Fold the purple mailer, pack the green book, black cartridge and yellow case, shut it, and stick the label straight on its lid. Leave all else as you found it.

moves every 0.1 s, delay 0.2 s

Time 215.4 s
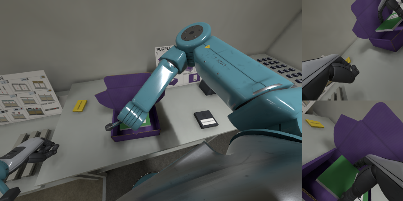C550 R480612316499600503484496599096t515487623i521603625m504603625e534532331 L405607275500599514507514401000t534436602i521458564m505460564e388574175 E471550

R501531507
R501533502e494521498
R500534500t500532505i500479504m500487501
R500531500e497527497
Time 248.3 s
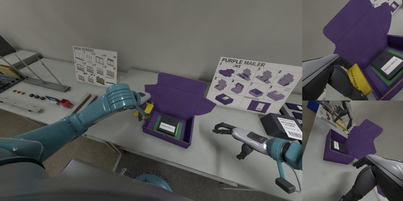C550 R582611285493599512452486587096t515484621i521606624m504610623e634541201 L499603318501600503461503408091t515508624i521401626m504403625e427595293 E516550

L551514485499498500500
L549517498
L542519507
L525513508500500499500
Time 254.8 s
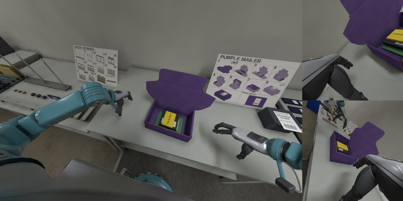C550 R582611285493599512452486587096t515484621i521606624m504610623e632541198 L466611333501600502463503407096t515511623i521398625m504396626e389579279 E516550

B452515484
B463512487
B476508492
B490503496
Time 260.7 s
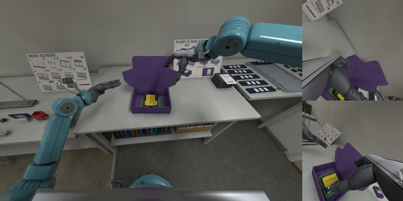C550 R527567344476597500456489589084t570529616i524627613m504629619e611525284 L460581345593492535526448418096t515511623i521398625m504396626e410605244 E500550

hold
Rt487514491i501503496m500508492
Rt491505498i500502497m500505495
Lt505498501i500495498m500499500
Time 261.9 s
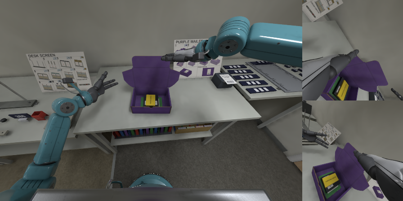C550 R527567344476597500456489589030t556604574i527643597m504653602e611525284 L460581345593492535526448418031t564401576i526359600m504352607e410605244 E500550

R496500506e493496505 L501500505m500497497
R488500518e484494512 L502500515i500497496
R481500527e475497519 L503501523500499499500
R479501530 L503501525t501500500
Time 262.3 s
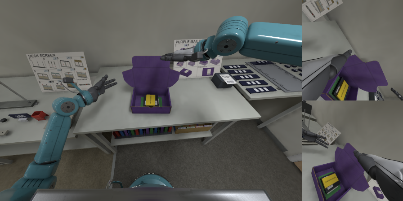C550 R525567347476597500456489589030t556604574i527643597m504653602e609523287 L460581348593492535526448418028t556396574i527359601m504347602e410605246 E500550

R479501530 L503500524
R480501529500501500500 L503499524
R483508527 L503500524
R489518523 L503500524t498499500
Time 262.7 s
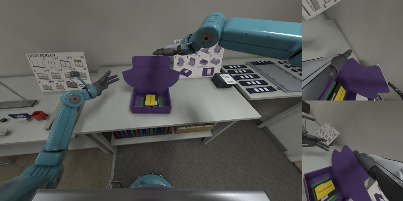C550 R516567359477597499456490589030t556604574i527643597m504653602e597524295 L462581358593491535526448418029t558397574i526359601m504347602e413603255 E500550

R495521515 L503500519
R499515504
R500508495 L500500502t500501500
R500505492 Lt501501500
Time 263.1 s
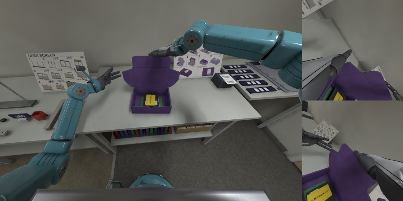C550 R513574366477597499456490589030t556604574i527643597m504653602e591528298 L463581365593491535526448418028t556396574i526359601m504347602e415601261 E500550

R501507492502500500500 Lt500501500
R501511489506500500500e511500495 Lt500499500
R501515486511500500500e515502493
R500516486515500500500
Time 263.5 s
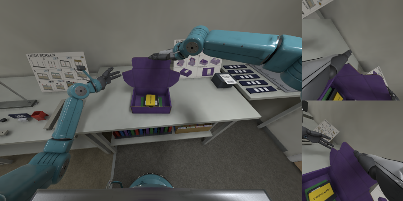C550 R513577362477597504457486589030t556604574i527644596m504653602e594529296 L463581365593491535526448419029t556397574i526359601m504347602e415601261 E500550

R500518489518500500500
R500520493518500500500i499498503
R500522497518500499500
R500525498517500499500
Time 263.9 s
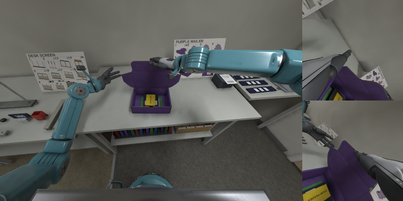C550 R513582359475593528457464582031t556604574i527646594m504654602e601536294 L463580366593491535526448418028t556396574i526359601m504347602e415601262 E500550

R501528499516500499500
R501532500514501498500i499494508
R501534503513501497500
R501534505512501498500i499492510m500498502e494533494
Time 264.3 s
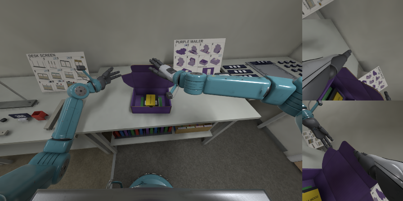C550 R513587359474581552457442569033t556604574i527648591m504655600e603552291 L463580366593491535526448418028t555396574i526359601m504347602e415601262 E500550

R501526506512501499500i499493507m500499501
R501522505512501499500i500493507 L500499500501500500500
R501521508513501499500i500496503m500501500
R501520511513501499500i500499501
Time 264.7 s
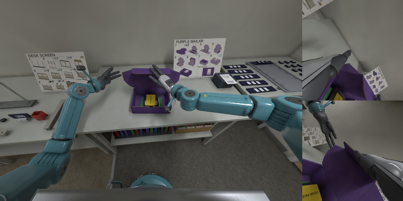C550 R513597360475571567456431557028t556604574i526640600m504653602e602565287 L463580366593491535526449418028t555396574i526359601m504347602e415601262 E500550

R501520512513501499500
R501519513513501499500m500501499
R501519514513501499500i501498502m500501498
R501519515513501499500e483516498
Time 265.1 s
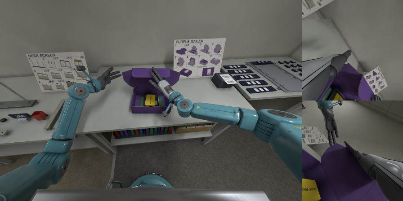C550 R513603365476556579457421543030t556604574i526643597m504654602e598576284 L463581366593491535526449418028t555396574i526359601m504347602e415601261 E500550

R501515512510501499500
R501510507i502496505m500500499
hold
hold
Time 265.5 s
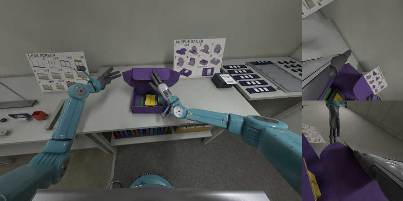C550 R513607369476544587457415531031t556604574i526644596m504654601e592581283 L463581366593491535526449418028t555396574i526359601m504347602e415601261 E500550

Ri502495505m501499499
Rm501500499
Rm501499499
Ri502496505m501499498
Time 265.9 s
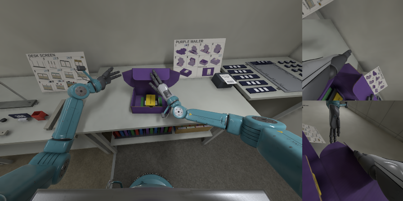C550 R513607369476544587457415531030t556604574i526644597m504654601e592581284 L463581366593491535526449418028t555396574i526359601m504347602e415602261 E500550

Ri502496505m501500498 L500501502
Rm500501496
hold
Ri502496505m500499501
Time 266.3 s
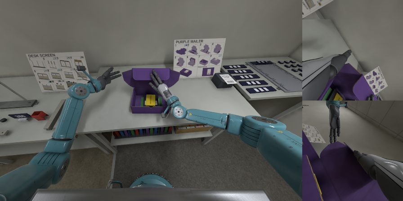C550 R513607369476544587457415531031t556604574i526644596m505654599e592581283 L463581366593491535526449418028t555396574i526359601m504347602e415601262 E500550

Rm500500502
R502501499i503494506
R506488485499500499500i502492508m500499503
R512476472498500501500
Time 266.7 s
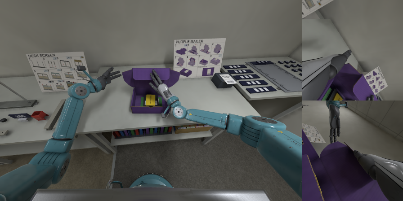C550 R513607369476544587457415531031t556604574i527644597m505655599e593581283 L463581366593491535526449418028t555396574i526359601m504347602e415601262 E500550

R521476473494501506500i501497503
R527483483490501512500i500499501
R529492493489501515500
R529497499489500515500i499500499e521490487
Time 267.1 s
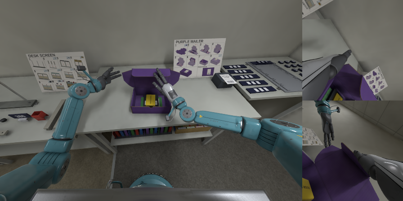C550 R520599359472549583465415538028t556604574i529639602m505654602e605577277 L463581366593491535526449418028t555396574i526359601m504347602e415601262 E500550

R528499501488500515500i499501499e519490488
R528499502488500516500i498502498e518491488
R528501501488501516500i498502498e516493487
R528500502489501515500i499503497
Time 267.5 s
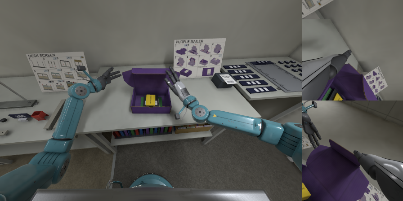C550 R531598358461554574484416552028t556604574i528640600m505654602e613574271 L463581366593491535526449418028t555396574i526359601m504347602e415601261 E500550

R526499502489500515500
R524499502489500516500i500502498
R519498502488500516500
R514497502488500515500
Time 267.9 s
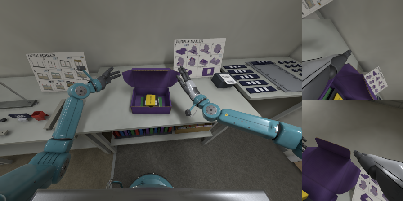C550 R542598358449555565502424565030t556604574i527643597m505654602e619571266 L463581366593491535526449418028t555396574i526359601m504347602e415601261 E500550

R510496503489501515500
R507495503489501516500
R505495503488500516500
R503494504488500515500
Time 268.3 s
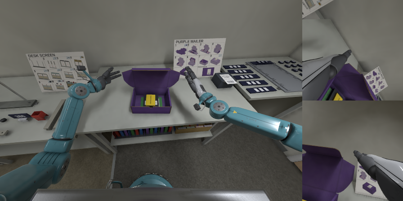C550 R546596359437553557518439577030t556604574i527643597m505654602e621569264 L463581366593491535526449418028t555396574i526359601m504347602e415601261 E500550

R501494504489500515500e499503498
R500493504489501515500e498507497
R499494504489500515500e498507498
R498493504489500515500e498504500
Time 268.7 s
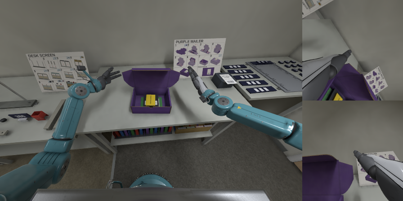C550 R546594360426546548530458586030t556604574i527643597m505654602e621570263 L463581366593491535526449418028t555396574i526359601m504347602e415601261 E500550

R498494504488500516500e498501502
R498494503488501516500e499499503
R498493504489501515500e499497504
R497493504489500515500e499497504
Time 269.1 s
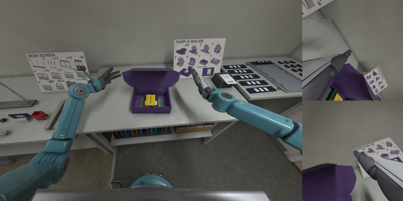C550 R545590361416536542537481591030t556604574i527643597m505654602e620571263 L463581366593491535526449418028t555396574i526359601m504347602e415601262 E500550

R497493504489500515500e499497504
R497494503488500516500e499497505
R497495503488500516500e499497504
R497494504488500515500e499496505
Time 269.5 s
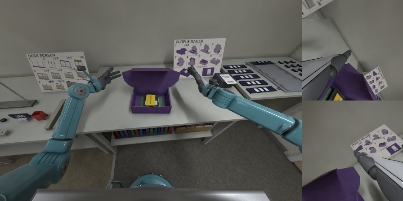C550 R544587363410523537539504592030t556604574i527643597m505654602e620569265 L463581366593491535526449418028t555396574i526359601m504347602e415601261 E500550

R497494504489500515500e499495505
R497494503489501515500e499496505
R497494503488501515500e499496505
R496494503488500515500e499496505
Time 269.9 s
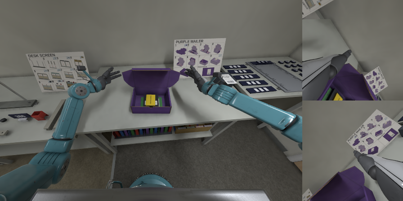C550 R542584364407508535536528589030t556604574i527643597m505654602e620568267 L463581366593491535526449418028t555396574i526359601m504347602e415601261 E500550

R496493503489500516500
R497495503489500515500
R499496502493500509500
hold
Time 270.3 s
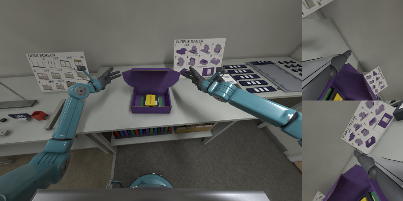C550 R540581365407493535527549583030t556604574i527643597m505654602e619566269 L463581366593491535526449418028t555396574i526359601m504347602e415601261 E500550

hold
R492503510 L508503510
R483505521 L516505521
R479506528 L520506528
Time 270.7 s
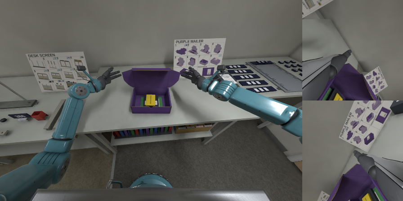C550 R540581367407491535526552582030t556604574i527643597m505654602e618565271 L464581367593491535526449418028t555396574i526359601m504347602e416601263 E500550

R480506526 L519506527
R483503516500501500500 L518504516
R485501505 L515501505
R488501497 L513500497
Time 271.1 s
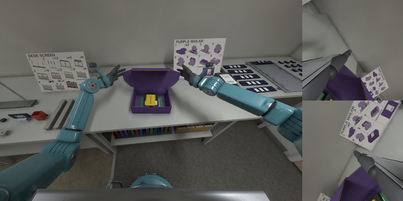C550 R531583376407491535526552582030t556604574i527643597m505654602e609566280 L472583377593491535526449418028t555396574i526359601m504347602e423599271 E500550

R489500493 L511500493
R487501489 L511501490
R486500487500500501500m499499501 L513501488499499500500
R486500487500501501500 L514501487e504507490
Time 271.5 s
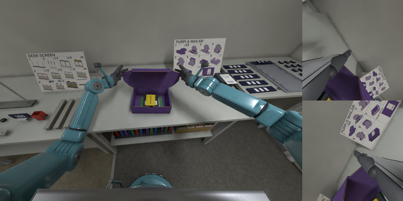C550 R528584375407492536528551581030t556604574i527643597m505654601e608571279 L475584375593492536527449418029t555396574i526359601m505346601e425600269 E500550

R487500487500502500500 L514501486500498499500e502506490
R489502487500503500500 L512502487500497500500m499502502e501507489
R491502487500504499500 L511502487500497501500m499502502e503507489
R489502488500505499500e486525489 L513502488500496501500e504506490
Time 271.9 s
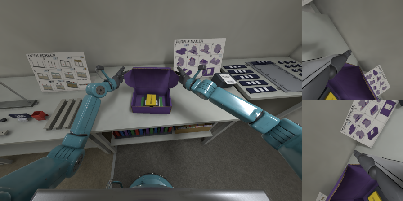C550 R524584370408494539531551580030t556604574i527643597m504653602e606578275 L479584370591493540532450420028t555396574i526359601m505346601e426603265 E500550

R485501490500505499500e481526490 L516502489500495501500m500501502e506505492
R482501492500506498500e475527493 L518502492500495501500m500501502e509504495
R482501495500506498500e472525495 L520502494500495502500e512503498
R482501497500506498500 L520501497500494502500m500500501e513502500
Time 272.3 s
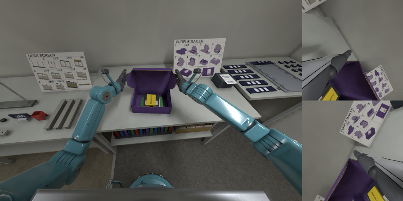C550 R519585366411496546538550578030t556604574i527643597m504654602e599588272 L484585366589496546538451422028t556396574i526359600m504347603e428605262 E500550

R481501499500506498500 L519501500500494502500e514501502
R482500503500505498500m498497502 L516500504500495502500e513499506
R484499505500504499500 L514499506500496501500m499500500e512498507
R487498504m497496504 L511499504i500499498m499501501
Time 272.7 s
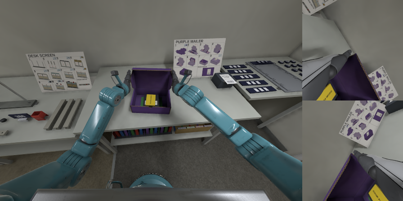C550 R514585366416501554548548574032t556604574i527644596m506657597e589594272 L490586367584500554547453426030t556396574i527357598m505345600e433605263 E500550

Rt499500501m497493508 L509499501500501499500i499500499
Rm497494508 Li499503502
Ri500497504 Li499503503
Rm497493508 L506499499i498503502m498504505
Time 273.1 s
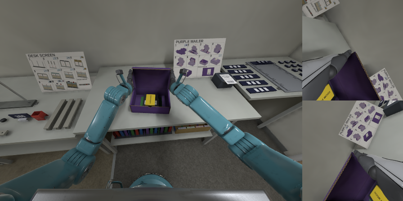C550 R512585368418502557551548572032t555604574i527645594m505657597e586594273 L491586368582501557551453428032t556396574i528355595m505343598e435605264 E500550

R492501495503498502500i500496504m497492510 L506501496503502498500i498504502m498505506
R491504490508498502500m497491510e488518482 L506504491507502498500m498506506e492504490
R491507486512498501500i500496504m497491510e484524473 L507508486511502499500i499503501m498507507e488506485
R492509484513498501500i500497503m497494508 L506510485513502499500i499500498m498508509e489507482
R492509484512498502500i500498502 L506510485512502498500i499501501m498507508e496507480
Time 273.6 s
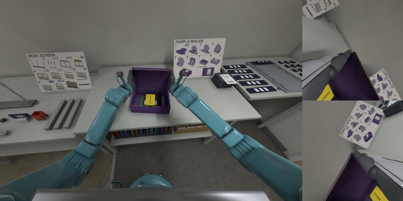C550 R512586366418498558552542575030t555604574i527643597m505655599e583600267 L491587366582498557552458425031t556396574i527357595m505343597e433607260 E500550

R492510484511498503500i500499502m497493508e481519470 L506510484511502498500m498508509e501508479
R493510485510497503500m496491510e479518470 L506510485509502497500
R493510485508497503500e483514473 L506510485508503497500t500500501i498502503m497509510
R493509484505497503500m495491510e491508479 L506509484m496509510
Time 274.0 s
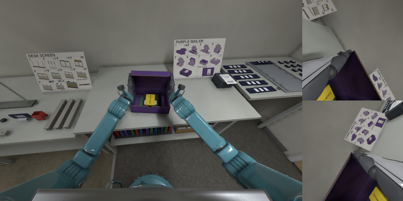C550 R512590360419490557553528580030t556604574i527642598m506656599e577608255 L491590360582489557552472419031t556396574i527356594m506343597e433610251 E500550

R493509484i499499501m494491510 L506508483t499500501i498502504m496509511
R494508484498495503500m493491510 L505508484498504497500m495510512
R496508484495493504500m492491510 L504508485495507497500t500500501i498503504m494511513
R498509484494491504500i499500500m491490511 L502508485494510496500t500501501
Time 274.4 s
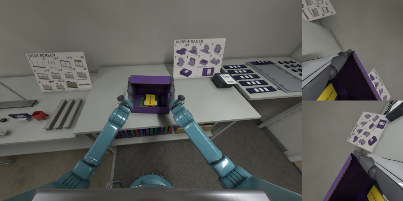C550 R512593354418486556552522582030t555604575i527642598m508655600e575610247 L491593354582485556552477418032t557396574i527355594m507343597e434612244 E500550

R500509485494488505500t501500500i499501499m491490510 L501508486494512496500i498503504m492513514
R501509487494486506500i500501499m490489511 L501509487494514495500t498500501i499502503m492514515
R501509488494486506500i500501499 L500509488494515495500i500502503m491514515
R500509490494488505500m489491509 L501508490494512495500t497499500m490515516
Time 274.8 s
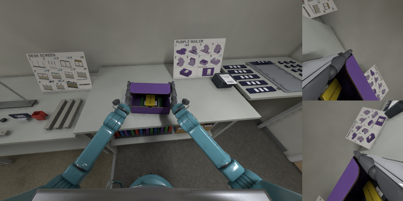C550 R514595348413488548544528586029t556604575i526643598m508654602e587607247 L489596349586487549544472414032t558397575i525357597m509344598e421609244 E500550

Rm488491509 Lt500500499i501501501m490516517
L507502498498506496500t500500499i501498498m489516516
Rm490492508 Lm490515515
Lm492513512
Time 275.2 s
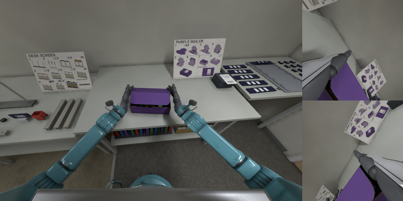C550 R515597345409488541535533588029t556604575i526643597m504652603e594604248 L487598346590488542536467413029t555396575i526359600m506345600e413607245 E500550

Rm495497501 Lm495508506
Rm496500499 Lm496503502
Rm497501498 Lm496501500
Rm499501498 Lm497499499
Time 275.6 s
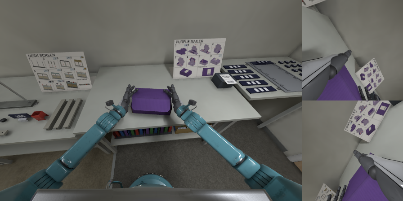C550 R514598345409486538532534588025t556604575i526643597m495644611e594603249 L489598345591486539532467411024t555396574i526357597m498358613e412606246 E500550

R501500500m501502498 L501500499499501499500m498498498
R510494502m503502498 L489494503500502501500m499497497
R522486505500500499500m504504497 L472486508501504503500m500496496
R526480506501499495500m509503497 L466485511503508507500m507494495
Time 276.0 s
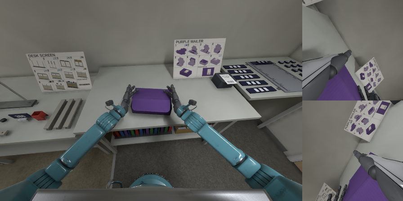C550 R514597345409486538531535588026t556604575i526643597m494646608e596602249 L489598345592486538531466411025t555396574i526357597m497356611e410604247 E500550

R520478505502498491500m508506495 L473492511504511510500m508493493
R513480504503498488500 L480500511505513513500m507494494
R509484503503498487500 L483503510505513514500
R507486503503498487500 L483503509505513514500
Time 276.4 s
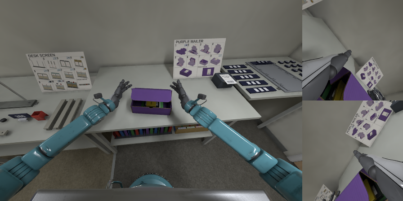C550 R523590347407494536533530589029t556604575i526643597m503652604e608592254 L478594349596495526524474407028t555396574i526357597m503349605e391586259 E500550

R506486502503498487500 L484503509505513513500
R505487502503498486500 L485503509505513513500
R503489501503498486500 L486503509505513514500
R502490500503498487500 L486503508505513515500
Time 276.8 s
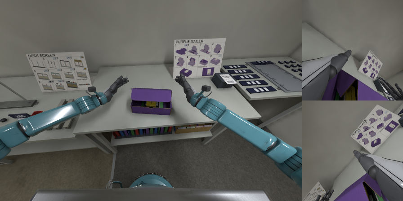C550 R526584348407510534535520591030t556604575i526643597m504653602e614582260 L471596352599512508510484402030t555396574i526357597m504347602e384565271 E500550

R501491499503498487500 L486503508505513514500
R500493498503498487500 L487503508505513514500
R499494498502498487500 L487503508505513514500
R498494498502498487500 L487503508505513514500
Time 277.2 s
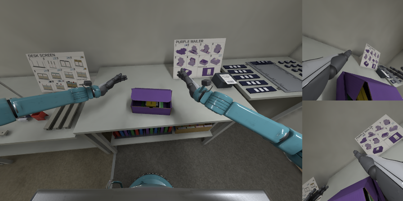C550 R527581348409526532536509593030t556604575i526643597m504653602e617575264 L465597355595531492494492400030t555396574i526357597m504347602e386551279 E500550

R498494498503498486500 L487503509505513514500
R498495498503498486500 L488503508506513514500
R498496498503498487500 L489502508506513514500
R497496497503498487500 L492502507505513514500
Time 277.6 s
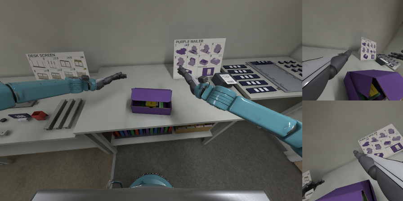C550 R526579347415542532534499594030t556604575i526643597m504653602e618570268 L459599358584550478476497403030t555396574i526357597m504347602e391544286 E500550

R497496496503498487500 L496502505505513514500
R497497497503498487500 L500502504505513514500
R496497497502498487500 L502502503506513513500
R496497497502498487500 L504502502506513513500
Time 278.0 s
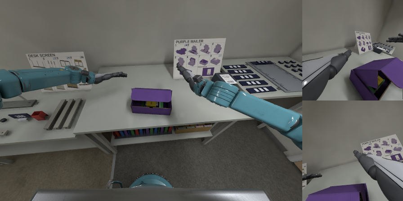C550 R526578345423556531531489595030t556604575i526643597m504653602e617567271 L455601360567567468459498409030t555396574i526357597m504347602e398540291 E500550

R496497497503498487500 L506501501505513514500
R497498496503498487500 L509501500505513514500
R497497496503498487500e494488512 L511501499505513513500
R496497497503498486500e494489512 L511502499506513513500
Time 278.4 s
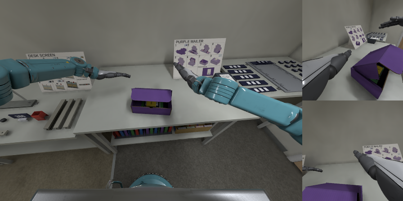C550 R524578344434568532525480595030t556604575i526643597m504653602e615564276 L456602360546581463443495418030t555396574i526357597m504347602e405536296 E500550

R496497497503498486500 L511501499506513514500
R496498497502498487500 L511501498505513514500
R496498496502498487500 L511501498505513513500e516493506
R497498498502498491500 L508501499504509509500e509498504
